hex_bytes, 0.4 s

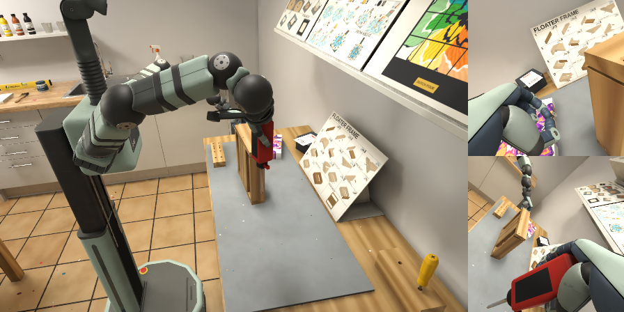R 35 343 626, 2 99 15, 22 -15 96, 25, tips -16 18 97, 19 50 103, 7 61 105, -11 61 102. L -4 623 1238, 16 88 -45, -97 5 -24, 0, tips 14 -32 90, 16 -44 92, 5 -37 57, -8 -35 50. Base. Camera 816, -3 53 85, 100 7 0

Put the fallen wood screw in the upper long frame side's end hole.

802804800800800800E1580080080080080080080080080080080080098E7FB5D786AB6D724FFD800800800800800800800800800800800800800800800
